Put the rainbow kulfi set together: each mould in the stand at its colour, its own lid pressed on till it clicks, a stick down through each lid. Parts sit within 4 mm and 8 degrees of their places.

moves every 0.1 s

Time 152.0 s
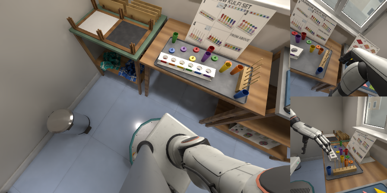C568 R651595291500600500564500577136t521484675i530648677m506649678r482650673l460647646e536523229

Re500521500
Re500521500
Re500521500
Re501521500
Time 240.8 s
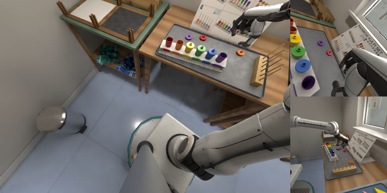C569 R625608376507600499483503598033t522529661i522605663m509562605r486557593l469555584e567533262

R549505506500489502500
R548509506500489502500
R545516505501490502500l501500500
R539523505501491502500
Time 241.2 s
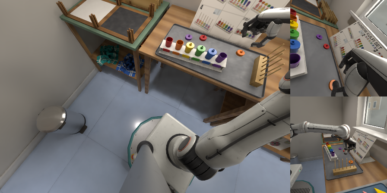C569 R645613379503600500467501594033t522529661i522605663m509562605r486557593l470556585e585545274

R530531504500491502500
R522536503500492502500
R513534501500493501500
R505527500500495501500
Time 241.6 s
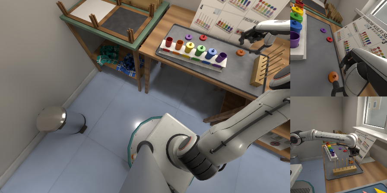C569 R652626377500600500455500589033t522529661i522605663m509562605r486557593l470556585e597557278

R500515500500497500500
R500506499
hold
hold
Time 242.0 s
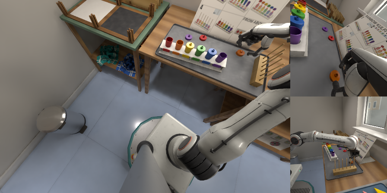C569 R653630380500600500454500589033t522529661i522605663m509562605r486557593l470556585e598560282

R500504500
R500509500
R500511499
R499510499
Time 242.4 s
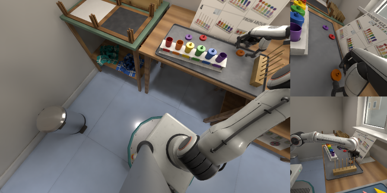C569 R653634380500600500454500589033t522529661i522605663m509562605r486557593l470556585e598560283

R499508499
R500506500
R500503499
hold
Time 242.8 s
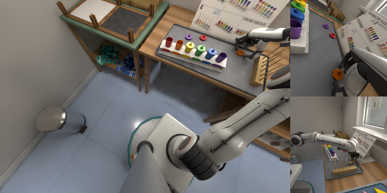C569 R653636380500600500454500589033t522529661i522605663m509562605r486557593l470556585e599561283

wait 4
R499500499
hold
hold
R499502500t501502495i501497495
R499504500t502508494i502492494
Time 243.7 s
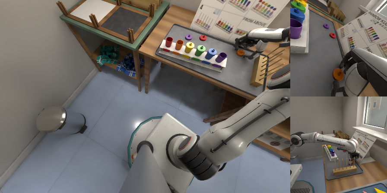C569 R653637380500600500454500589030t523530658i523602659m509562605r486557593l470556585e599561283

R500504499t501507497i499500500
R500503499t500505500i501495500m500500498r500500498l500500498
R500503499t500510498i501489497m500499495r500500496l500500496
R500502499t501516495i503483494r500500496l501500496
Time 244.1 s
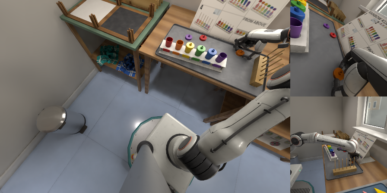C569 R653638380500600500454500589024t523535657i523598658m509562603r486557591l470556582e599561283

R499487499500501500500i502485495m500500495r500500496l501501496
R498470499499502500500t502518492i503483492m500500495r500500496l501501496
R493458500499503499500r500501496
R486457500499504499500m500500496r500501496l500501497
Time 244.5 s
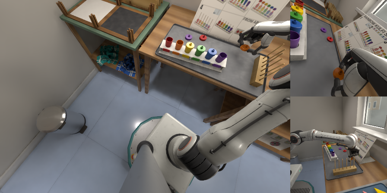C569 R651626377500600499456501590022t523536655i524597657m509561597r486557586l470557577e596556278

R478462500498506500500t502516494i503484493m500500496r499501496l500501497
R470465500498507500500
R463472500497507499500t502515494m500501496r499501497l500501497
R457476500497507499500
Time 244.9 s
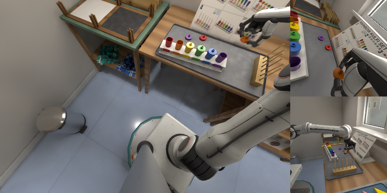C569 R638612380501600495467505594022t524536655i524597657m509562591r486558581l469558573e586547277

R453483501498507500500t501515495m500502498r500502498l500501498
R450488501498508500500i503485494m500502498
R449493500497508500500r500502499
R448495500497508500500i502485494
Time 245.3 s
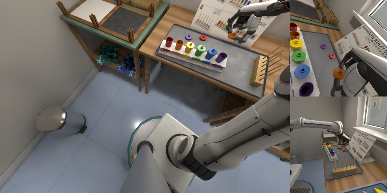C569 R616608381500600491479509597023t524536655i525597657m509564589r486560580l469559572e572537270

R449497501497509500500
R448498501497509500500
R449499500498508499500
R449499500498508499500
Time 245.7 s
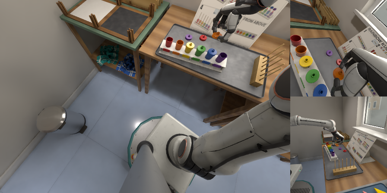C569 R594608381500599487493513599023t524536655i524597657m509564589r486561580l469559572e561532264

R448498500497508500500
R449498500497508500500
R448499500498507500500
R448500500498506500500
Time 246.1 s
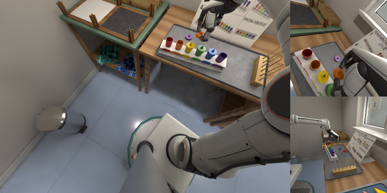C569 R572608381499599483504517599023t524536655i524597657m509564589r486561580l469559572e554530259

R450501500498506500500
R451503500498505501500
R461506500499504501500
R472509499499504501500
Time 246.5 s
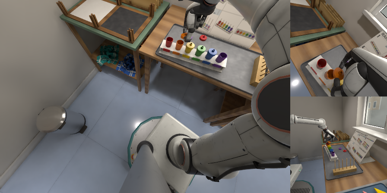C569 R554608379498598481512519597023t524536655i524597657m509564589r486561580l469559572e550527256

R485506499
hold
hold
hold
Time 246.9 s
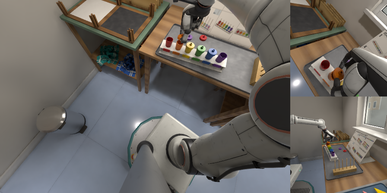C569 R551609379497598480513520597023t524536655i524597657m509564589r486561580l469559572e550527256

hold
hold
R501499499
hold
R501499499
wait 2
R500503499503500498500
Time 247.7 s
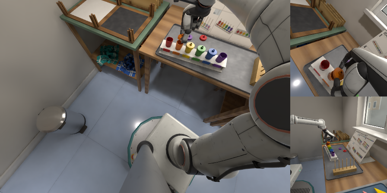C569 R551609379497598480513520597023t524536655i524597657m509564589r486561580l469559572e550527256

R500507498505500498500
R500509498504500499500
R500509499
R500507499
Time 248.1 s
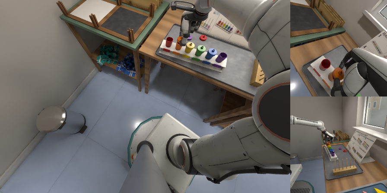C569 R551613379499599485513515598023t524536655i524597657m509564589r486561580l469559572e549526254

R500504497
R500501496
R500500495501500500500
R500501496504500499500
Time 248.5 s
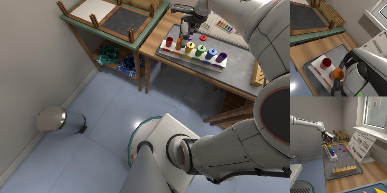C569 R551614378499599486513514598023t524536655i524597657m509564589r486561580l469559572e549526253

R500502497507500499500
R499503497509500499500
R499504497510500499500
R500505498509500499500
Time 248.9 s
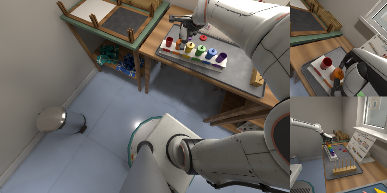C569 R551616378501600500513500599023t524536655i524597657m509564589r486561580l469559572e549525246

R501505499507500499500
R500506499504500499500t500514496i503485493
R500508498
hold
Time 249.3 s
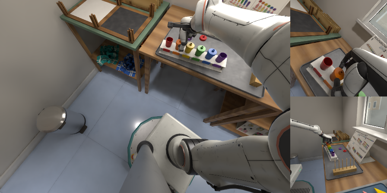C569 R551618379502600505513495599024t523536654i524597655m509564589r486561580l469559572e549524244

Rt501516496i503484494
Rt501517496
R501505499500500500500i502483493
hold
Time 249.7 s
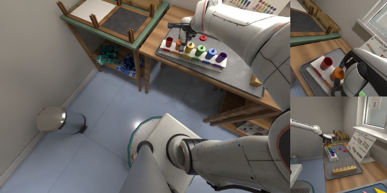C569 R551618379502600506513494599023t523536654i524597655m509564589r486561580l469559572e549524244

hold
R501502499t501513497i502487495
R501500499t501504499i501495499
Rt500499500i500501500
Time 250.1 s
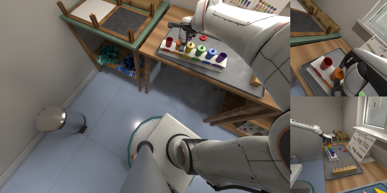C569 R551617379502600505513495599024t523535654i524597656m509564589r486561580l469559572e549524243

R501499499t500499500
R501491499t500499500i500501500
R502481500t499498501i499502500
R509476504500497500500t501495507i498504506m500499503r500499502l500499502
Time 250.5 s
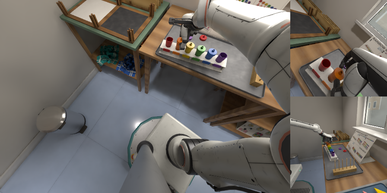C569 R552612379502600505513495599029t523532655i523600656m509564589r486560580l469559572e549524242

R518478510499493500500t498495507i498505507m500499508r500496504
R529485518499489500500t496498505m500499508r500498508l501497507
R537491523499487500500t496500501i500501501m500500509r500499506l501498505
R542496526499485500500m500499508r500500504l502497505
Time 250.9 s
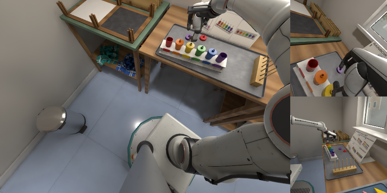C569 R564607387502600503495497600033t520529661i522605663m509563600r486558588l469556579e551526250

R542498526499484501500t501500500m500499507r500500503l501498504
R542500526500483501500t503499500r500500503
R542501526500482500500t502499500r500500503l500500502
R541505525500482500500r500500503l500501502
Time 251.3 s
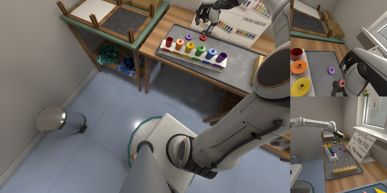C569 R579609400501600502472498596034t522528661i522605663m509562605r486557591l470554582e560535271

R541510525500482500500r500500503
R536516522500483500500l500501502
R531521519499484500500
R524527515499485500500
